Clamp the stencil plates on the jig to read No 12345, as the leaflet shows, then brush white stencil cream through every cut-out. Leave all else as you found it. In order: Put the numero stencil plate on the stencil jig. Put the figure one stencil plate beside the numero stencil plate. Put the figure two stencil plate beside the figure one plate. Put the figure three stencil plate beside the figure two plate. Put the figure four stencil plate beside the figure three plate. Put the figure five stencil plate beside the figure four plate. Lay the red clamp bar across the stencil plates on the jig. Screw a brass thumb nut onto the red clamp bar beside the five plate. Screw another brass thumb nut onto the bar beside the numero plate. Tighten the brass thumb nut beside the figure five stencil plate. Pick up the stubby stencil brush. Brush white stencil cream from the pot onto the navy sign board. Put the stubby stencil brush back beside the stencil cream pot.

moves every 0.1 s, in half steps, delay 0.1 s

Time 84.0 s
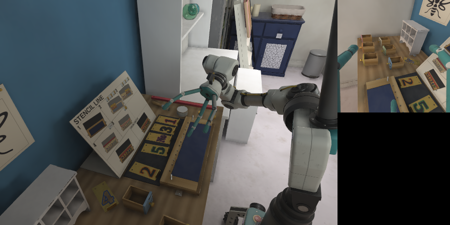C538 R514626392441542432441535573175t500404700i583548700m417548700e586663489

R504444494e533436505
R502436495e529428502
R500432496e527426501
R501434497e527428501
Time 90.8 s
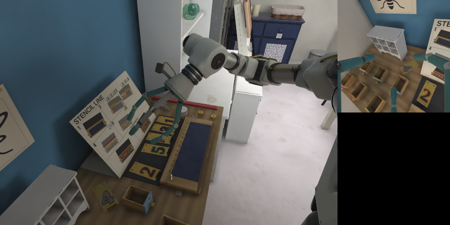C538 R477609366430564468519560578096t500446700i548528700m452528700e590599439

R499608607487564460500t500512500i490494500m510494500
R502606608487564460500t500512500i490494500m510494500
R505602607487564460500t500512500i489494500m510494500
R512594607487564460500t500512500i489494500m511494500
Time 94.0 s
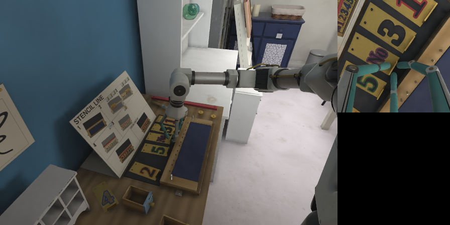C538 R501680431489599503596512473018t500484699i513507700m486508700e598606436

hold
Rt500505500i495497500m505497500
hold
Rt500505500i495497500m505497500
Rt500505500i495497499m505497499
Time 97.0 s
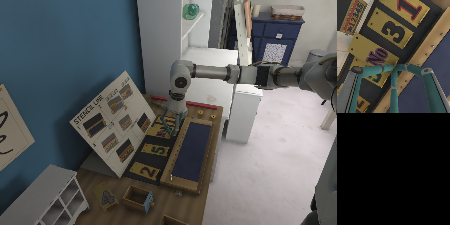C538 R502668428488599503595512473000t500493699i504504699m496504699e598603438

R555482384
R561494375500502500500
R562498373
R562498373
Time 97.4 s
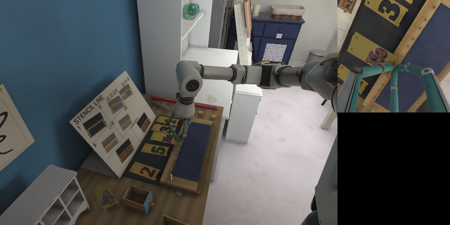C538 R510664412488599504595513472000t500493699i504504699m496504699e602603438

R562498373
R559496372498502501500
R559500376
R550508394
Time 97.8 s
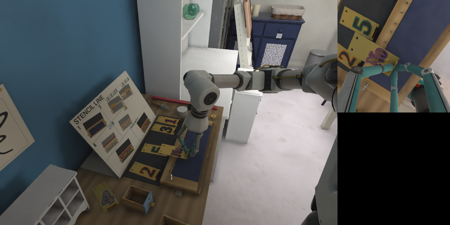C538 R520664392488599504595513471000t500493699i504504699m496504699e602607436

R540518419
R526528450
R514530474
R506522487
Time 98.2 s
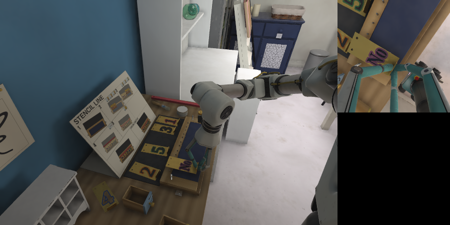C538 R527667377487599504595513470000t500493699i504504699m496504699e600613432

R502512495
hold
hold
hold
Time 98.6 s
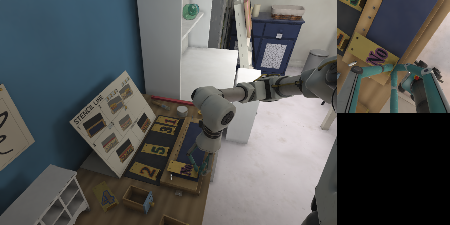C538 R527670376488599503595513470000t500493699i504504699m496504699e601614431

R499502498
R499508498502500499500
R499512498
R499514496
R500512496
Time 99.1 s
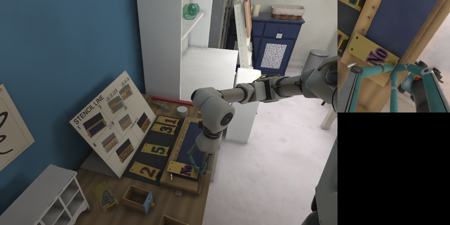C538 R527671376488599504595512470000t500493699i504504699m496504699e601614431

R501512497t500513495i485490493m515490493
Rt500504499i495497498m505497498
Rt500499500i501500500m499500500
Rt500499500i501501500m499501500
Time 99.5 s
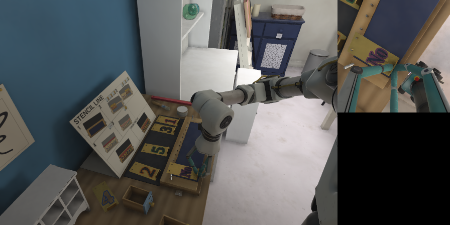C538 R527674376488599504595512470000t500492699i504504700m495504699e601615431

Rt500498500i501501500m499501500
Rt500498500i502501500m498501500
Rt500495500i506503500m495502500
Rt500491500i510504500m491504500
Rt500494500
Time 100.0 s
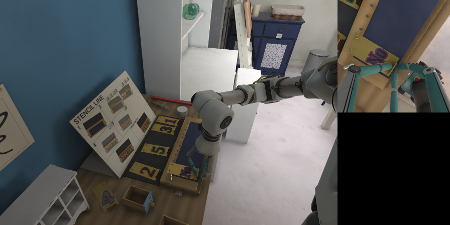C538 R527674376488599504595513470012t500487700i509507700m490507700e602615431

hold
hold
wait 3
R500480496
R500460500t500503500i498498500m502498500
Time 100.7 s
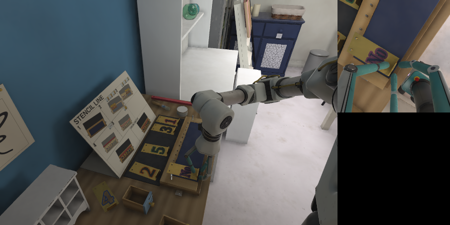C538 R527674376488599504595512470024t500482700i516510700m484509700e602615431

R498440511t500505499i494496498m506496498
R493436533500502500500t500502500i498499500m502499500
R489450568
R482470601
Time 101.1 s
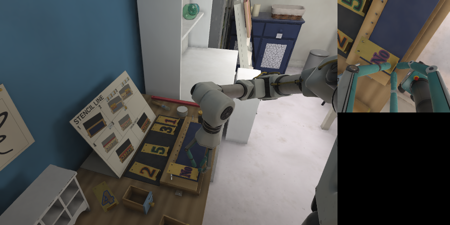C538 R526665379488599504595513470016t500485699i512507699m488507699e600612432

R478484625500502500500m499500500
R478492636
R477496639500502500500
R477498639
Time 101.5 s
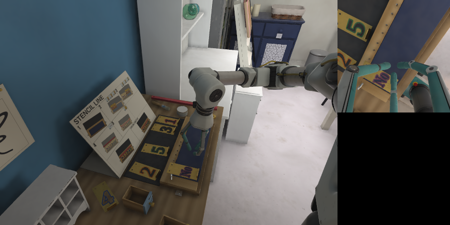C538 R523663399489599504594512469018t500485700i513508700m487508700e607603438

R477498639500502500500
R477496639
R477496641
R477496639503502501500
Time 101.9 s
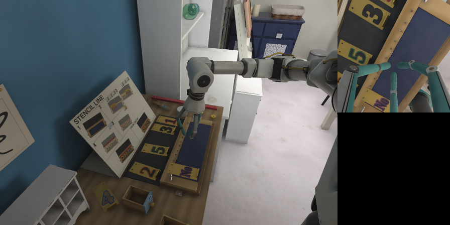C538 R519663421489599503594511468018t500485700i513508700m487508700e613596441

R477496639
R476498637501504502500
R476500637
R479506629
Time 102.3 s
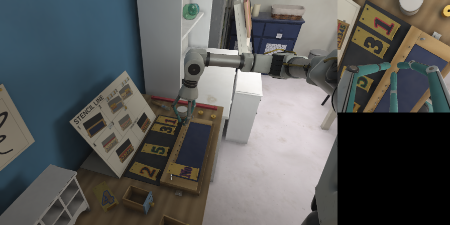C538 R515663444489599503594511467018t500485700i513508700m487508700e613594442

R483520604
R488534573
R493542539
R497540516
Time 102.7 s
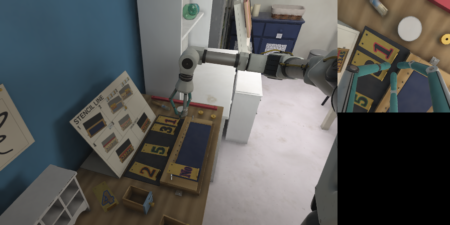C538 R512667461489599503593511466018t500485700i513508700m487508700e609594442

R500528504
hold
R501502497
hold
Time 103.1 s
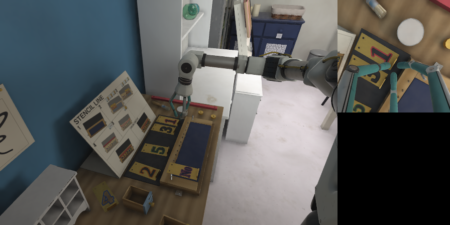C538 R512672463489599503593512466018t500485700i513508700m487508700e608596441

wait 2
R499508498502502499500
R499520498
R499532498
R499536498
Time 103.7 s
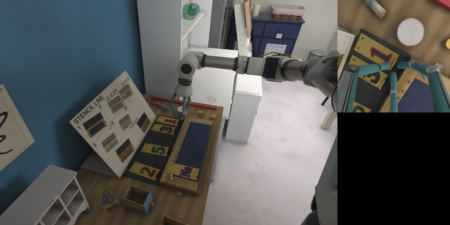C538 R512673463489599504593512466018t500485700i513508700m487508700e607597441

R501532497
R501526497
R501516497
hold
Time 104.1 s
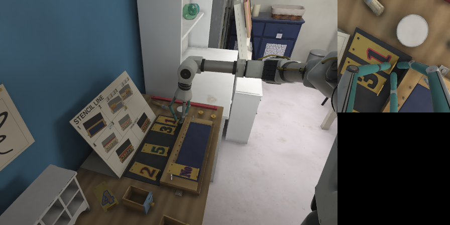C538 R512679463489599504593512466018t500485700i513508700m487508700e607599440

hold
Rt500503500i497498500m503499500
Rt500505500i495497500m504498500
Rt500505500m504498500
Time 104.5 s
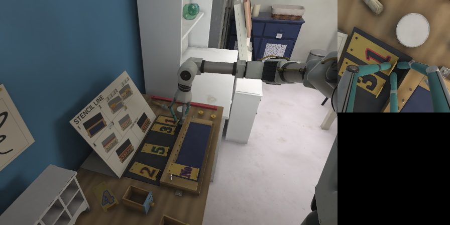C538 R512680463489599504593512466017t500486700i513508700m487507699e607599440

Rt500505500i495497500m504497500
Rt500505500i495497500m504497500
Rt500501500i495497500m504497500
Ri500499499m505497499
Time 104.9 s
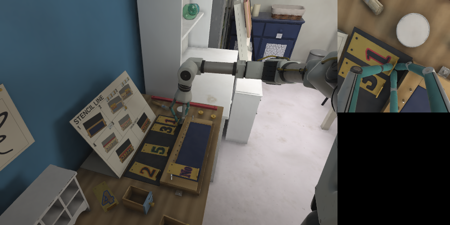C538 R512680463489599504593512466005t500491700i507504700m492505700e607599440

Rt500503499i498498499m502499499
Rt500510497i491494496m508495497
Rt500516494i482489492m514491493
R501496497t500519492i479486489m520487490
hold
Ri480487490
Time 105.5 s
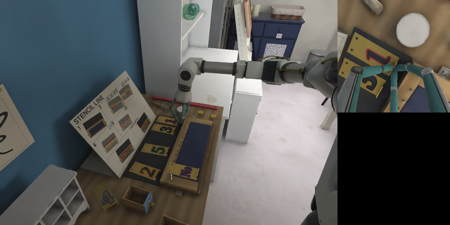C538 R512680463489599504593512466000t500493699i504504699m495504699e607599440

hold
hold
R501478497
R501456497
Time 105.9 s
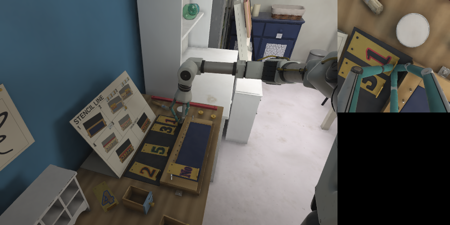C538 R512680463489599504593512466000t500493699i503504699m495504699e607599440

R504428492
R506412481e512478508
R514420450500498500500
R522440415
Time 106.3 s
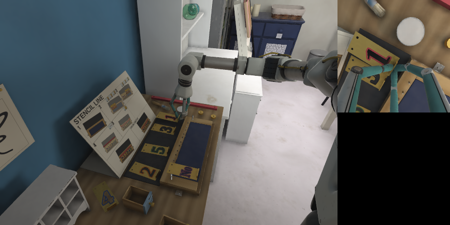C538 R512672462489599504593512466000t500493699i503504699m495504699e608596441

R532466384
R536484367500498500500
R538492360
R539498358500496500500
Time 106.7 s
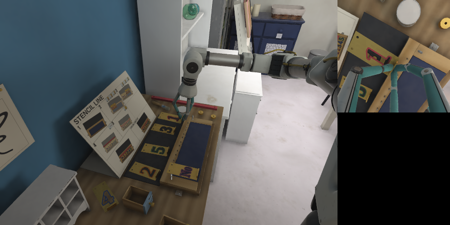C538 R516664447489599505593512467000t500493699i503504699m495504699e613594442

R538498356
R538498356
R538498356497498499500
R539498358497496499500
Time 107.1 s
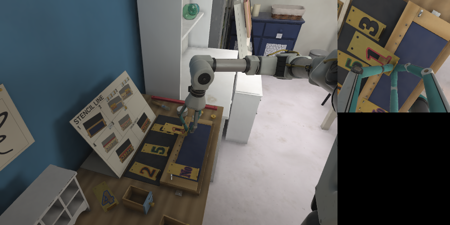C538 R522664425488599505594513468000t500493699i503504699m495504699e616594441

R539498358
R539500362
R534508379500498500500
R526518403
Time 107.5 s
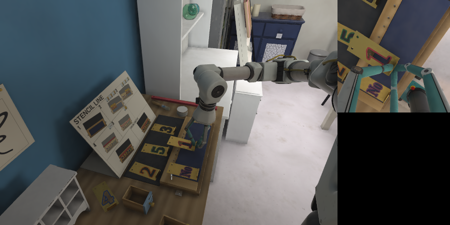C538 R528665402489599504594512470000t500493699i503504699m495504699e614599440

R518526438
R508530465
R503522486
hold
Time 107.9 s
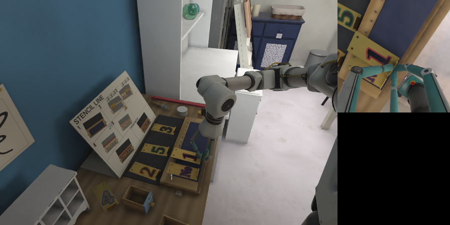C538 R531668390488599505595512470000t500493699i503504699m495504699e612605437

hold
hold
hold
R499502498500496500500
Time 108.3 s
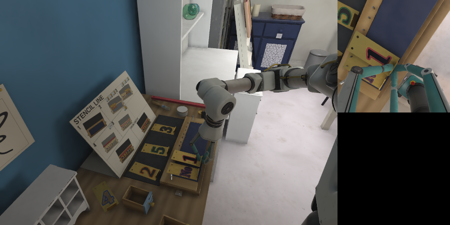C538 R531670389489599504595512470000t500493699i503504699m495504699e612606437

R499508498500494500500
R499512498500494500500
R501514497
R501512497
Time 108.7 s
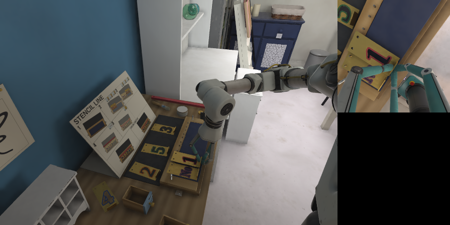C538 R531672389489599504595512473000t500493699i503504699m495504699e612606436

R501512497t500513495i485490493m515491493
Rt500504499i495496498m505497498
Rt500499500i501500500m499500500
Rt500499500i501501500m499501500
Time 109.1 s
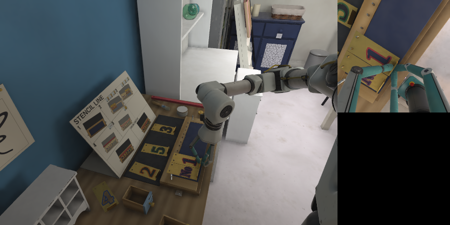C538 R531674389489599504596512473002t500492700i504505700m494504699e612606436

Rt500498500i501501500m499501500
Rt500498500i502501500m498501500
Rt500495500i507503500m495502500
Rt500492500i511504500m492504500
Rm493503500
Ri504501500
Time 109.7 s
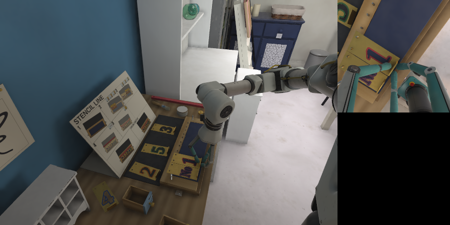C538 R531674389489599504596512473016t500485700i512508700m489508700e613606436

Ri501500500
hold
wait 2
R501478497
R497458497499500498500t500503500i497498500m502498500
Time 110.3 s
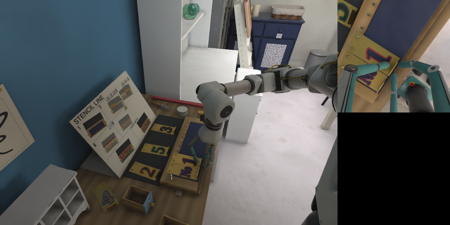C538 R531674389489599504596512473024t500482700i516509700m484509700e613606436

R481438494499500496500t500505498i494497498m505497498
R458434490497502491500t500502500i498499500m502499500
R417450484494506483500e383524483
R383472477491510476500e340512476
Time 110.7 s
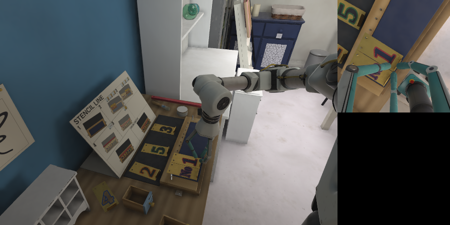C538 R528665389491600503596509472016t500485699i512508699m487507699e608606436

R359488471491510471500e315488472
R350494468491510469500e312460469
R350496468491510471500e320442462
R355502472490512474500e337444451
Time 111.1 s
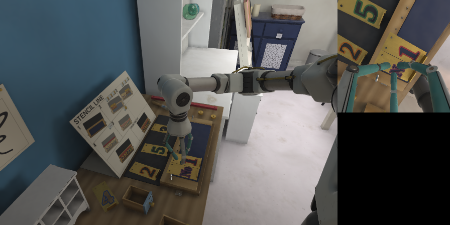C538 R507663384508600497594492467018t500485700i513508700m487508700e580606432

R380518480492510479500
R412534486494508485500
R450544491
R477542496499502496500
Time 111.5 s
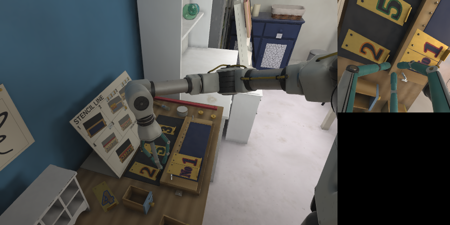C538 R488667381520598492590478463018t500485700i513508700m487508700e557600424

R493528498
R499514498
hold
hold
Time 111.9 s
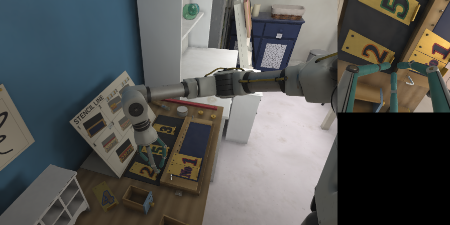C538 R487671381521597491590477463018t500485700i513508700m487508700e554601421

hold
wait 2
R503498497503502508500
R505498496505502513500
R507498495508500516500
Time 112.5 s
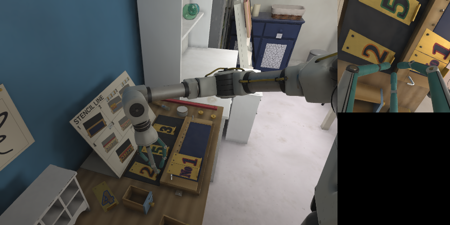C538 R486672381519598492590479462018t500485700i513508700m487508700e554602421

R508498497508500516500
R504510499
R501522497
R501534497
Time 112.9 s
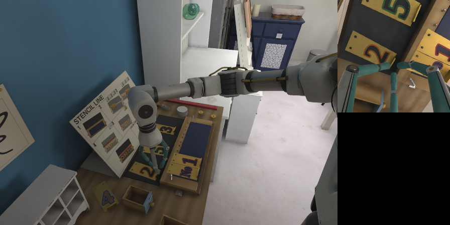C538 R487673381511599496591488461018t500485700i513508700m487508700e558602423

R501538497
R501532497
R501524497
R499514498
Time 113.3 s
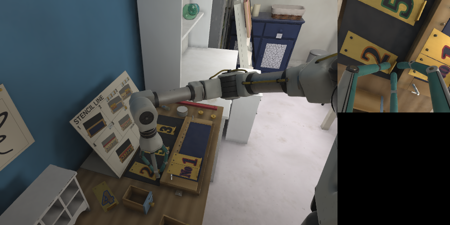C538 R487678381511599496591488461018t500485700i513508700m487508700e559604423

R501508497501500504500
R501502497503500509500
R503498497506500517500
R501498497512500526500
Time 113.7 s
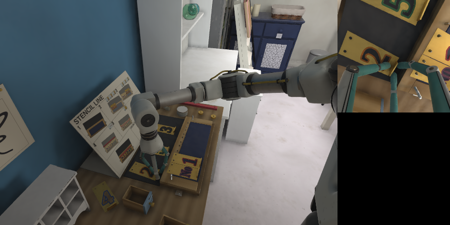C538 R486680381509600497592491461018t500485700i513508700m487508700e560605423

R501498497513500529500
R501498497512500527500
R501496497509500524500
hold
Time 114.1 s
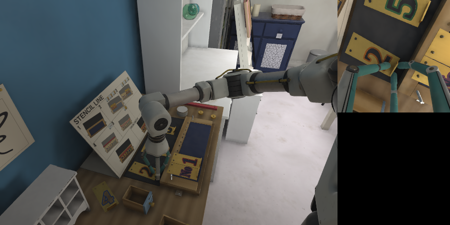C538 R486680381494600503592507461018t500485700i513508700m487508700e565605426

R501498497
hold
Rt500503500i498498500m502498500
Rt500505500i496497500m504497500
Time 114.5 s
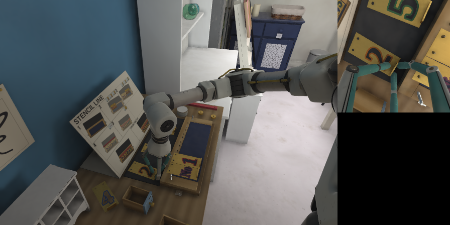C538 R485680381489599505591512461018t500485700i513508700m487508700e567605427

Rt500505500i495497500m504497500
Rt500505500i495497500m505497500
Rt500505500i495497500m505497500
Rt500502500i495497500m505497500
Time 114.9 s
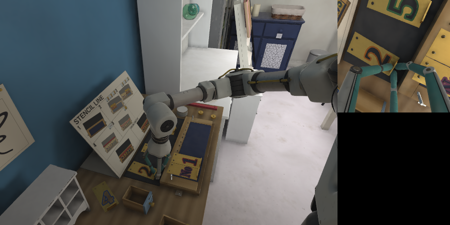C538 R485680381489599505591512461006t500491700i508505700m492505700e567605427

Rt500500499i495496499m505496499
Rt500506498i494496497m506496497
Rt500513495i487492493m513492493
Rt500519493i481488490m520488490
Rt500518493i480488490m520488490
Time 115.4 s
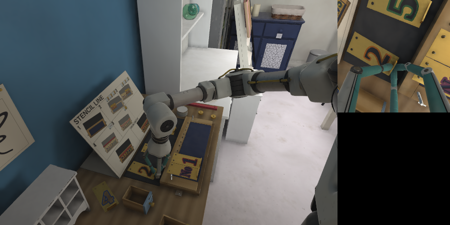C538 R485680381489599505591512461000t500492699i504504699m495504699e567605427

Rt500518493
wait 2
R501476497
R503454497
R506426500
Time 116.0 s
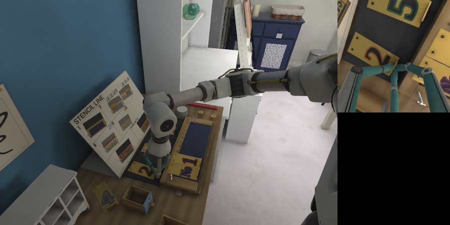C538 R485679381489599504591512461000t500493699i504504699m496504699e567605427

R518412504
R549420518503498501500
R583442533502496499500
R613468546500494500500
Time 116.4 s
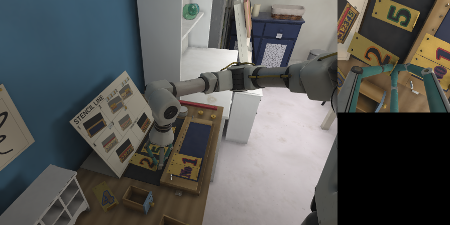C538 R489667383488599505591513462000t500493699i504504699m496504699e568600430

R628484553500494500500
R637494554500492500500
R637496554500492500500
R637498554499492498500
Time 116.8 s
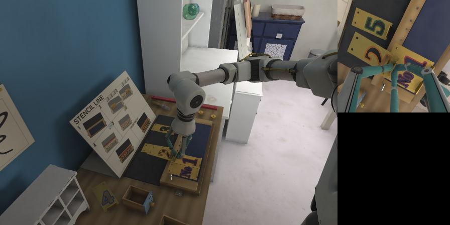C538 R509664392488599505593513465000t500493699i504504699m496504699e587595439

R635498553499494498500
R617508544499494498500
R594518536
R559528521
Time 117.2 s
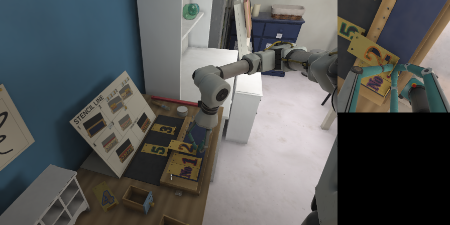C538 R530665400488599504594513468000t500493699i504504699m496504699e611585445

R531532510
R511524502
hold
hold
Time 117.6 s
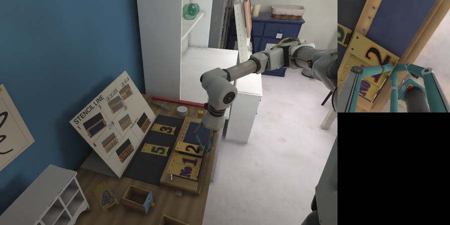C538 R536670402488599503594512469000t500493699i504504699m496504699e619582445

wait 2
R499502498503498501500
R499508496
R499512496501496502500
R499514498501498502500
